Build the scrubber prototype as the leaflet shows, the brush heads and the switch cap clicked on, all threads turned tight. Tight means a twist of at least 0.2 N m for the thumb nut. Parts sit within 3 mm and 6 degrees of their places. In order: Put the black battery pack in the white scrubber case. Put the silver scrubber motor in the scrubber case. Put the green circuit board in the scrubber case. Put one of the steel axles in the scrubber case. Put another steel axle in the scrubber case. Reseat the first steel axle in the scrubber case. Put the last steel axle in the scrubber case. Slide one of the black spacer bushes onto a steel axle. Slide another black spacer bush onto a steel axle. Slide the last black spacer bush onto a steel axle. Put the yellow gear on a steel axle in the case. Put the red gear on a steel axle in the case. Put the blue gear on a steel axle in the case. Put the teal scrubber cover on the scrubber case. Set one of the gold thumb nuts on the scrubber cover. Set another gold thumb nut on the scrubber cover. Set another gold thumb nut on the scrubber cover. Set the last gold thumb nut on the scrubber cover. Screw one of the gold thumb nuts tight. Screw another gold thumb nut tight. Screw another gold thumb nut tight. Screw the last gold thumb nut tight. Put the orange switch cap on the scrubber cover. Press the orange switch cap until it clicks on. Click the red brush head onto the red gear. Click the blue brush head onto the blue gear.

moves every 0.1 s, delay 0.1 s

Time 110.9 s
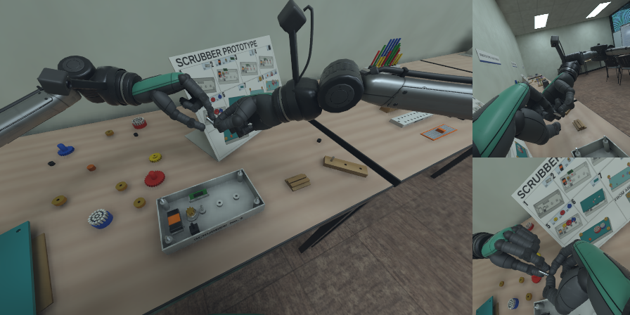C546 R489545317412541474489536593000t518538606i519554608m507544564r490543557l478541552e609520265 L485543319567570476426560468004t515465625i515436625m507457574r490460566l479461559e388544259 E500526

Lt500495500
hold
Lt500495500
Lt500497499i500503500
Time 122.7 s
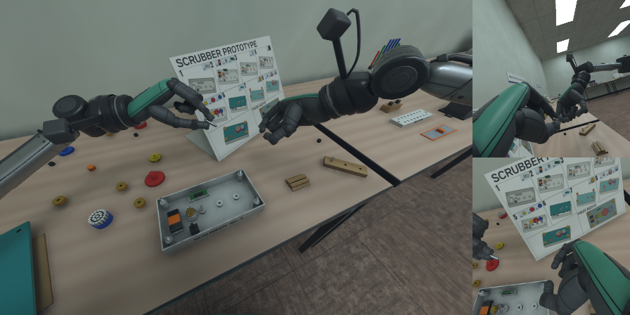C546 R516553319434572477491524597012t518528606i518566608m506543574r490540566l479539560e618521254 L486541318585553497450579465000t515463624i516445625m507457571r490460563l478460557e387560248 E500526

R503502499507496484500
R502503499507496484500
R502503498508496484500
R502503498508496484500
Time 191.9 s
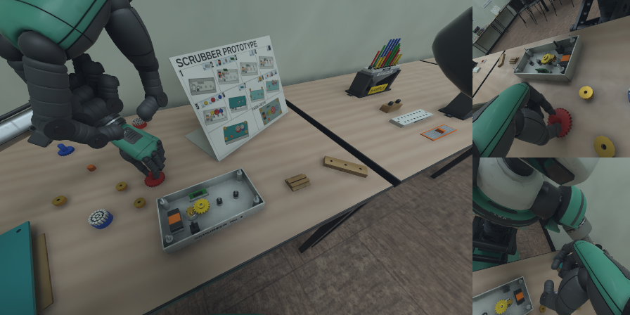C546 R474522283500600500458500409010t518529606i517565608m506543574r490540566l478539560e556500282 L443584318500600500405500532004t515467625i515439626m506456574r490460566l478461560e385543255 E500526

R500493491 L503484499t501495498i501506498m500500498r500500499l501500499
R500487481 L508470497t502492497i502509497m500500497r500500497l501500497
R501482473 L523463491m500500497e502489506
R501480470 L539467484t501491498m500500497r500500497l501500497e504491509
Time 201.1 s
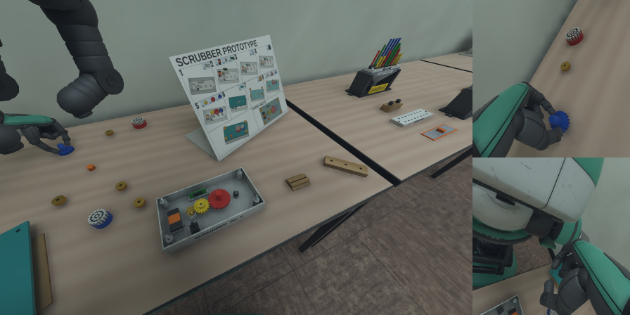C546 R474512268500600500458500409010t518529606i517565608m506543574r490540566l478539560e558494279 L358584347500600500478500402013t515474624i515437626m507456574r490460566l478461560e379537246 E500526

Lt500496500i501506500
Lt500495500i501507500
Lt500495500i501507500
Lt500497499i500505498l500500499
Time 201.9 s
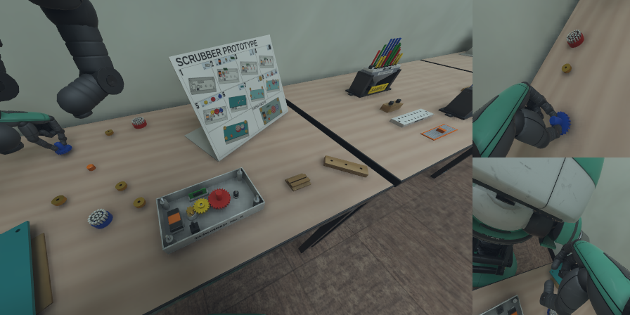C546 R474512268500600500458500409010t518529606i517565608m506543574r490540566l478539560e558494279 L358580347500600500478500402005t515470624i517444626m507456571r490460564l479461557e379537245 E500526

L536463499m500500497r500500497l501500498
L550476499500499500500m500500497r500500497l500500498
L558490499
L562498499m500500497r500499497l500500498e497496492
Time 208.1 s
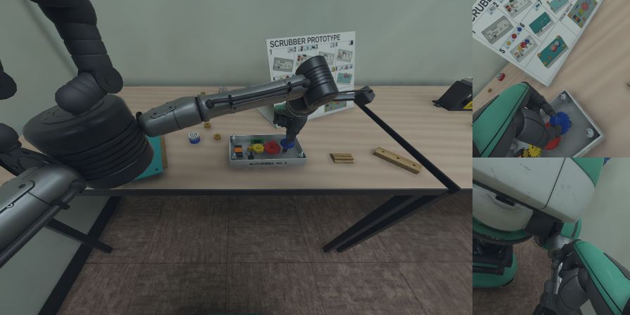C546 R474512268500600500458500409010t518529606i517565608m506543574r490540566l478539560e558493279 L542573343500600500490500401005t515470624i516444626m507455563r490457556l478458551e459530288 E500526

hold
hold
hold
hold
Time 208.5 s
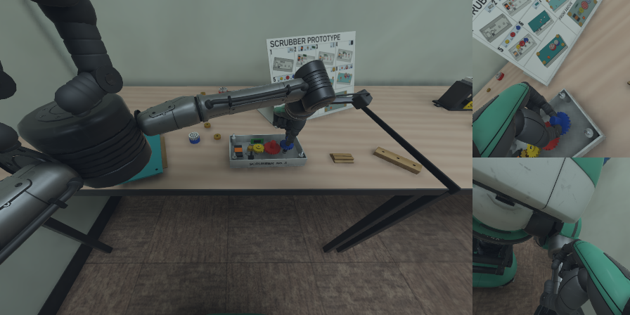C546 R474512268500600500458500409010t518529606i517565608m506543574r490540566l478539560e558493279 L541574344500600500490500401005t515470624i516444626m507455563r490457556l478458551e458530288 E500526

hold
L501500502500499500500
L502501503
L502501502t502490497i501509497
L501501501
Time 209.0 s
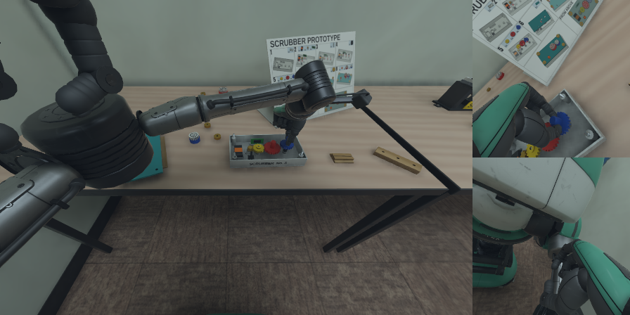C546 R474512268500600500458500409010t518529606i517565608m506543574r490540566l478539560e558493279 L542574344500600500491500400005t515470624i516444626m507455563r490457556l478458551e459530288 E500526

L500501500
hold
hold
L500499500
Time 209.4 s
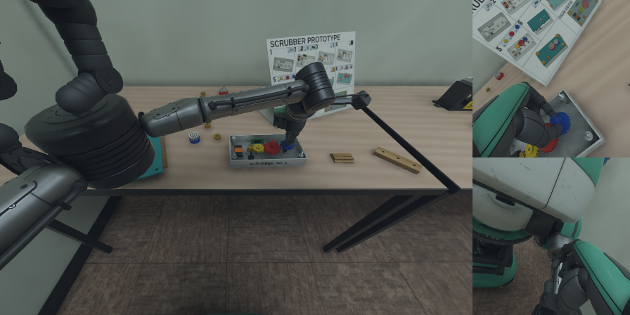C546 R474512268500600500458500409010t518529606i517565608m506543574r490540566l478539560e558493279 L542575344500600500491500400005t516469624i516443626m507455563r490457556l478458551e460530288 E500526

hold
hold
L500500500500505500500
L500501500500509500500
L499501500500507500500
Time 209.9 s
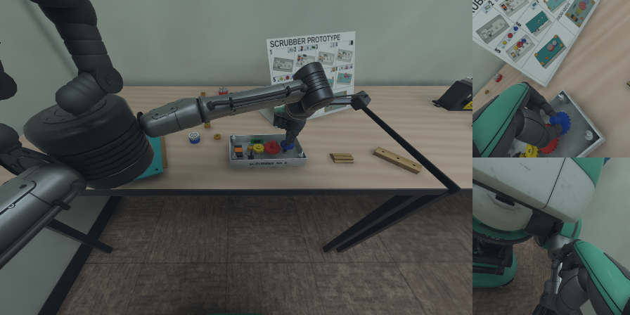C546 R474512268500600500458500409010t518529606i517565608m506543574r490540566l478539560e558493279 L542575345500600500486500401005t516469624i516443626m507455563r490457556l478458551e459530288 E500526

L500501500
L500502499
L500503499
L500504500t500491498i502510497
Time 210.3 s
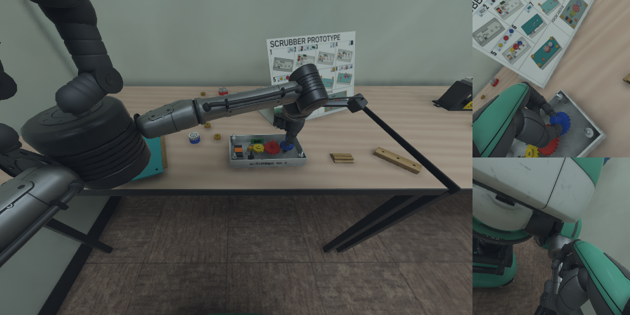C546 R474512268500600500458500409010t518529606i517565608m506543574r490540566l478539560e558493279 L542576345500600500482500402005t516469624i516443626m507455563r490457556l478458551e457531288 E500526

L500505500
L500504500
L500503499
hold
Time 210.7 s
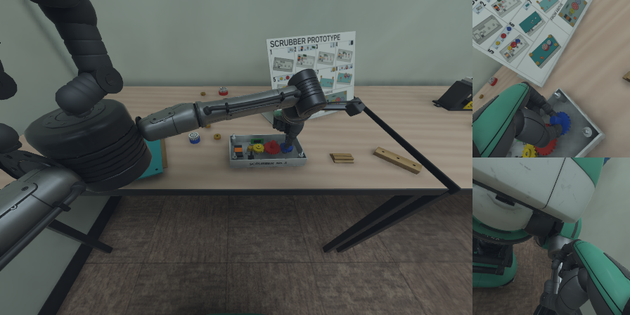C546 R474512268500600500458500409010t518529606i517565608m506543574r490540566l478539560e558493279 L542578345500600500482500402005t516470624i516444626m507455563r490457556l478458551e458532288 E500526

hold
hold
Lt500495499i501505499
L500499500t500499500i500501500
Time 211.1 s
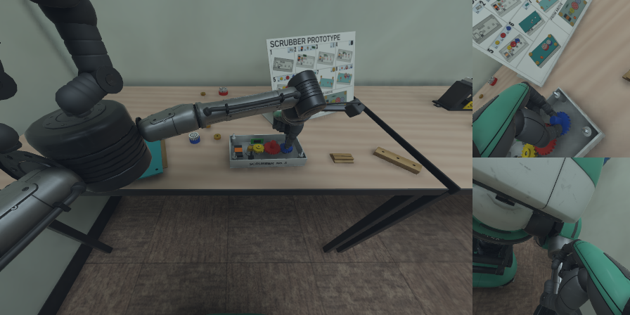C546 R474512268500600500458500409010t518529606i517565608m506543574r490540566l478539560e558493279 L542578345500600500482500402005t516470624i517443626m507455563r490457556l478458551e457532288 E500526

Lt500501500i500499500
Lt500502500i500499500
Lt500502500i500498500
Lt500503500i499497500
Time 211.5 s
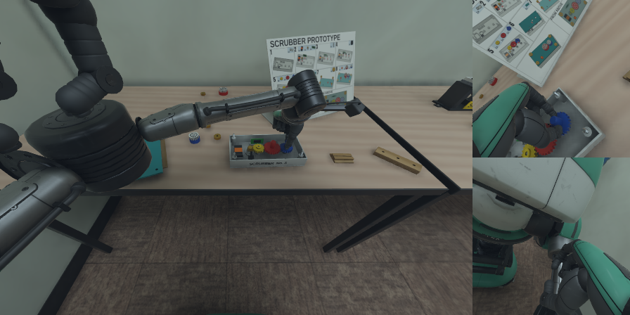C546 R474512268500600500458500409010t518529606i517565608m506543574r490540566l478539560e558493279 L542578345500600500482500402008t516472625i517442627m507455562r490457556l478458551e457532288 E500526

Lt500504500i499492499m500501504r500502504l501502502
Lt500502500i499493499r500501503l500501503
Lt499499500m500501508r500502507l501502506
Lt499497500m500500505r500500504
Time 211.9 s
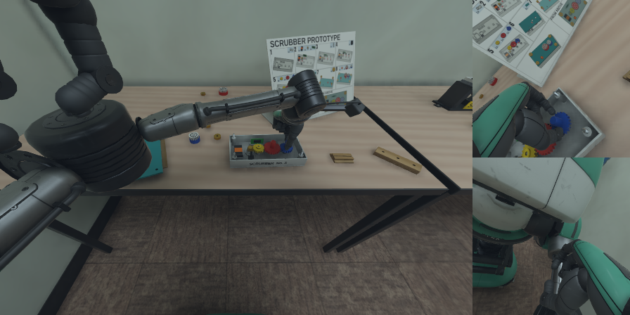C546 R474512268500600500458500409010t518529606i517565608m506543574r490540566l478539560e558493279 L542578345500600500482500402015t516475625i516435626m507456566r490458559l478460554e457532288 E500526

Lm499499504r500500504l500500503
L500499500i500501500m499500502r500500502l500500502
L500494500m500500502r500500502
L500486500m500500502
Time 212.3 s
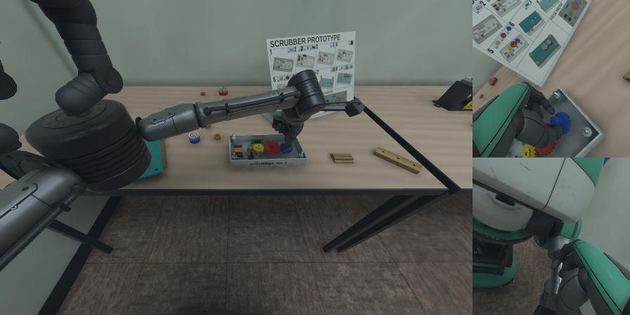C546 R474512268500600500458500409010t518529606i517565608m506543574r490540566l478539560e558493279 L542578345500600500482500402012t515472625i516434626m506456572r490459564l478461558e457532288 E500526

L500483500m500500502r500501501l501500501
L500485499r500501501
L500489499
L500493500
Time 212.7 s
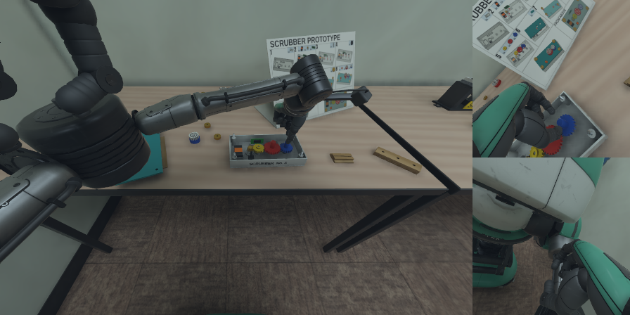C546 R474512268500600500458500409010t518529606i517565608m506543574r490540566l478539560e558493279 L542572345500600500482500402012t515472625i516434626m506456574r490459565l479461559e458530288 E500526

L500496500r500500501
hold
hold
hold
L491500502500492500500t500497500i500503500
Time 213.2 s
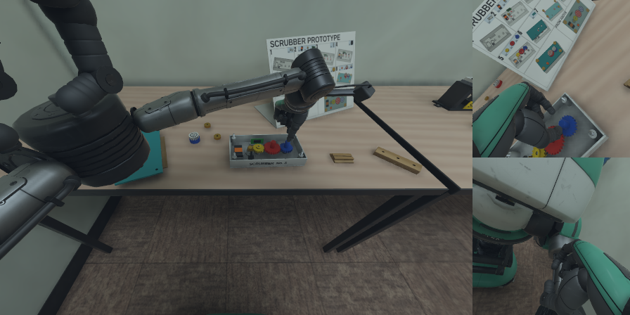C546 R474512268500600500458500409010t518529606i517565608m506543574r490540566l478539560e558493279 L542570345500600500482500402012t515472625i516434626m506456574r490460566l479461560e458529288 E500526

L480500505500484500500t500494499i500505499r500500499l500500499e494496501
L469499507500476500500t500497500i500502500r500501500l500501500e492495501
L464500508500470500500t500497499i500503499l501500500e493496501
L465502508500470500500t500494498i500506498m500500499r500500498l500500499
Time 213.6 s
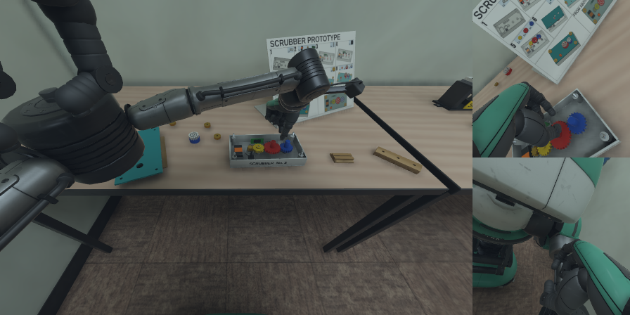C546 R474512268500600500458500409010t518529606i517565608m506543574r490540566l478539560e558493279 L535570346500600500503500400006t515468624i516438625m506456574r490460566l479461559e455528288 E500526

L469506507500474501500t500499500i500501500m500500501r500499500l500499500
L479510505500483501500t500497499i500503499m500500499r500499499l500500499
L489514502500491501500t501495499i501505499m500500497r500500497l501500497
L496512501499496500500t500502501i500498501m500500501r500500501l500500501
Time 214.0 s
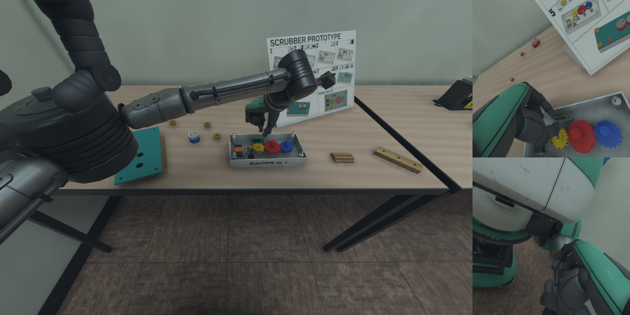C546 R474511268500600500458500409010t518529606i517565608m506543574r490540566l478539560e558493279 L522572349500600500538500407002t515465624i516441624m506456574r490460565l478461559e454528288 E500526

L499508500t500501501i500499501m500500501r500500501l500500501
L500503500500500500500t499504501i499496501m500500502r500500502l500500502
L500501500r500500501
hold
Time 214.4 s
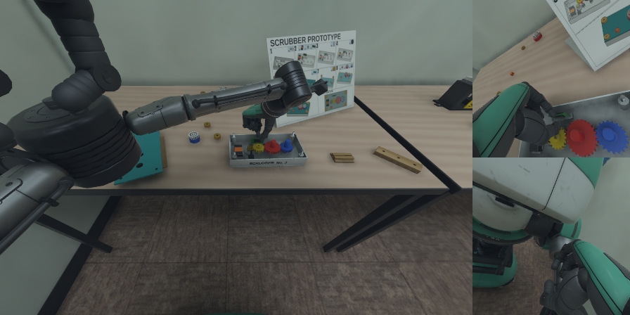C546 R474511268500600500458500409010t518529606i517565608m506543574r490540566l478539560e558493279 L521576350500600500541500409001t515465624i516441625m506456574r490460565l478461559e454530288 E500526

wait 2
L500501500
L500503500
L499504500
L500503500
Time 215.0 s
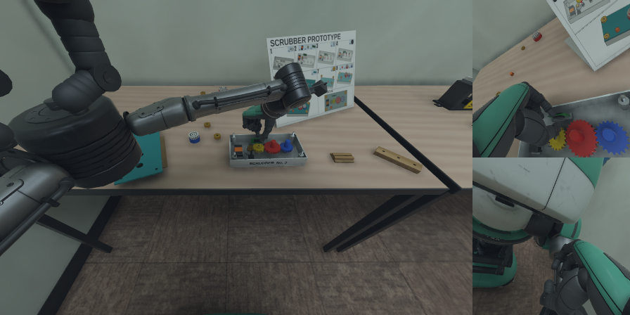C546 R474511268500600500458500409010t518529606i517565608m506543574r490540566l478539560e558493279 L521577350500600500541500409003t515467624i516440625m506456574r490460566l478461559e454531288 E500526

L500502500
L500502499
hold
L500501500
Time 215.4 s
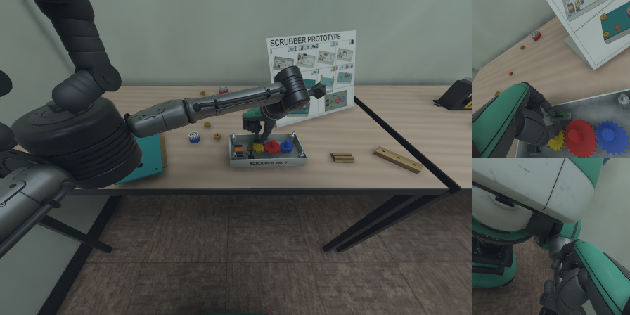C546 R474511268500600500458500409010t518529606i517565608m506543574r490540566l478539560e558493279 L521578350500600500541500409003t515467624i516440625m506456574r490460566l478461559e454532288 E500526

hold
Li500499501
L500501500
hold
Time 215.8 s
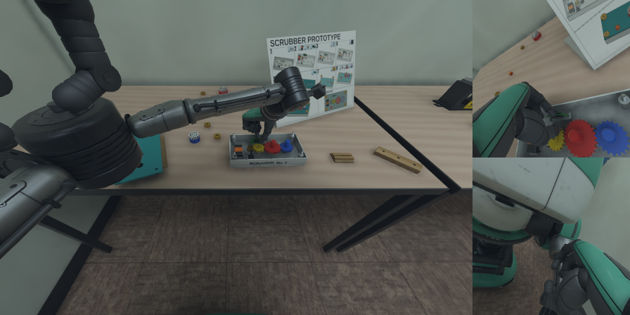C546 R474511268500600500458500409010t518529606i517565608m506543574r490540566l478539560e558493279 L521578350500600500541500409003t515467624i516440625m506456574r490460566l478461559e454532289 E500526

L500501500
hold
L500500500
L500498500i499498500
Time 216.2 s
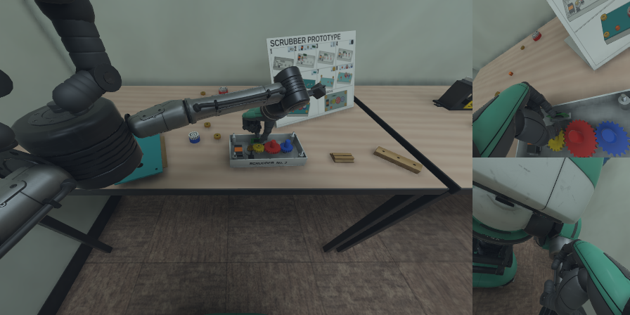C546 R474511268500600500458500409010t518529606i517565608m506543574r490540566l478539560e558493279 L521578350500600500541500409003t515467624i516440626m506456574r490460566l478461559e454532289 E500526

L500497500
L500495500i500499500
Li500501500
hold
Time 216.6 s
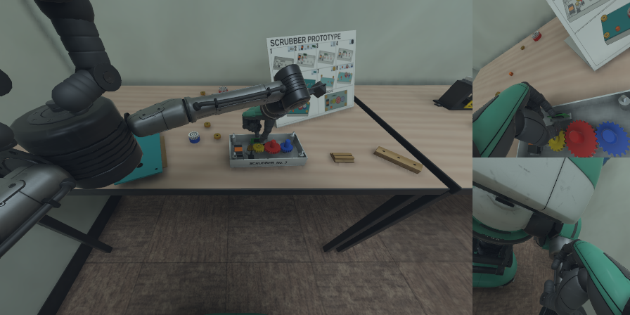C546 R474511268500600500458500409010t518529606i517565608m506543574r490540566l478539560e558493279 L521577350500600500541500409004t515467624i515438626m506456574r490460566l478461559e454531288 E500526

hold
hold
L501500499
L501501498
L501502498
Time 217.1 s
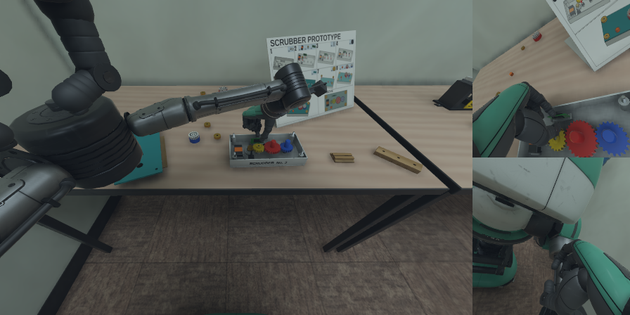C546 R474511268500600500458500409010t518529606i517565608m506543574r490540566l478539560e558493279 L521577350500600500541500409004t515467624i515439626m506456574r490460566l478461559e454531288 E500526

L500503500
L500502500
L500502500
hold
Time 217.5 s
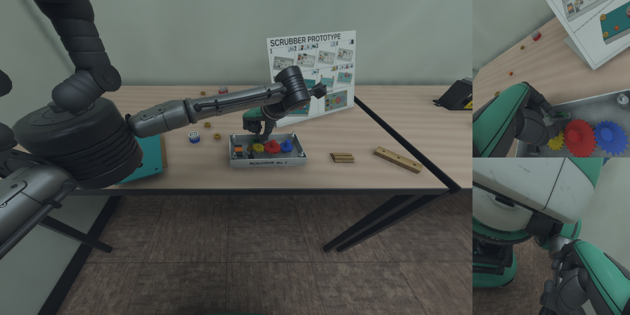C546 R474511268500600500458500409010t518529606i517565608m506543574r490540566l478539560e558493279 L521578350500600500541500409004t515467624i515439626m506456574r490460566l478461559e454532288 E500526

hold
hold
L500501500i500499500
hold
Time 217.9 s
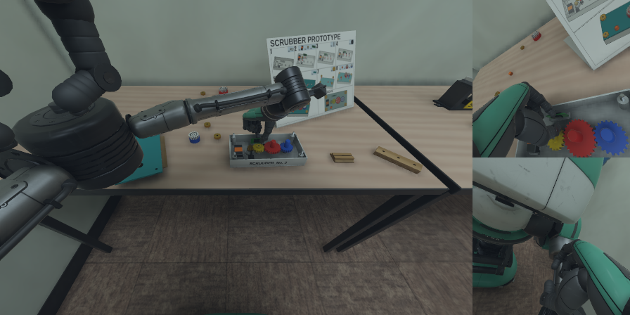C546 R474511268500600500458500409010t518529606i517565608m506543574r490540566l478539560e558493279 L521578350500600500541500409003t515467624i515440626m506456574r490460566l478461559e454532288 E500526

hold
L500501500
hold
L500499500
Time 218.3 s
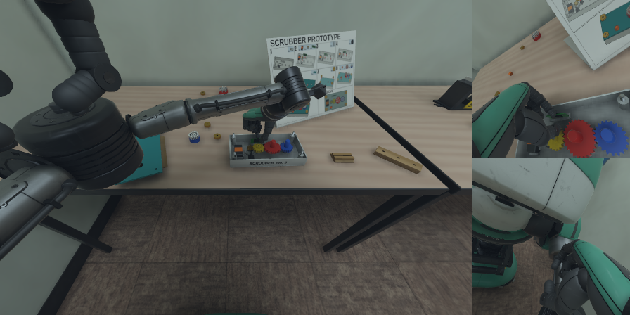C546 R474511268500600500458500409010t518529606i517565608m506543574r490540566l478539560e558493279 L521578350500600500541500409004t515467624i516440625m506456574r490460566l478461559e454532289 E500526

L500498500
L500496500
L500495500
hold
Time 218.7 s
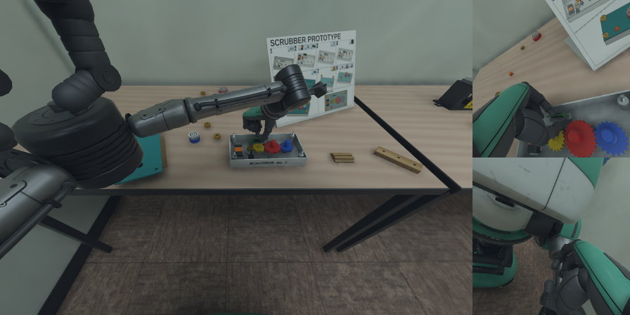C546 R474511268500600500458500409010t518529606i517565608m506543574r490540566l478539560e558493279 L521577350500600500541500409004t515467624i516439626m506456574r490460566l478461559e454531288 E500526

hold
hold
L500501499
L499502498
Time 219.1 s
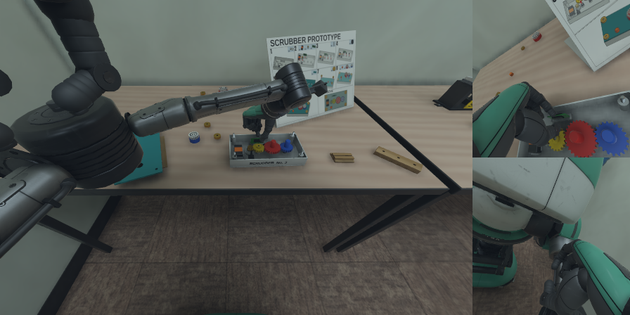C546 R474511268500600500458500409010t518529606i517565608m506543574r490540566l478539560e558493279 L521577350500600500541500409004t515467624i516439626m506456574r490460566l478461559e454531288 E500526

L499503499
L500503500
L500502500
L500502499
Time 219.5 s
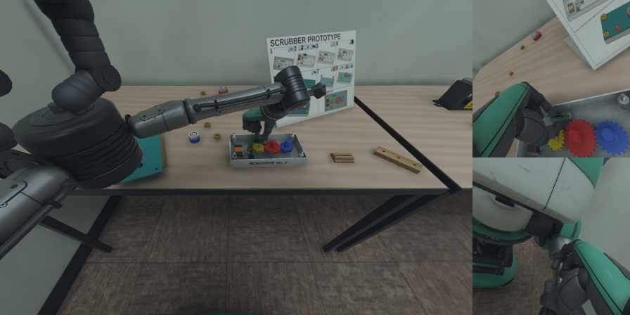C546 R474511268500600500458500409010t518529606i517565608m506543574r490540566l478539560e558493279 L521578350500600500541500409004t515467624i516439626m506456574r490460566l478461559e454532288 E500526

hold
hold
L500500500
hold
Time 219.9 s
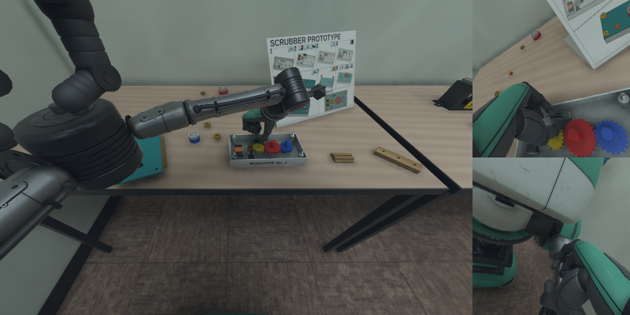C546 R474511268500600500458500409010t518529606i517565608m506543574r490540566l478539560e558493279 L521579350500600500541500409004t515467624i516439625m506456574r490460566l478461559e454532288 E500526

hold
L500500500
hold
hold
L500499500
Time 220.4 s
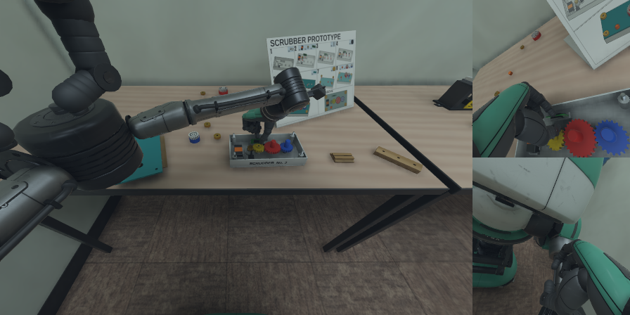C546 R474511268500600500458500409010t518529606i517565608m506543574r490540566l478539560e558493279 L521579350500600500541500409004t515467624i516439625m506456574r490460566l478461559e454532288 E500526

L500497500
L500495500e500494500
L500495500
hold
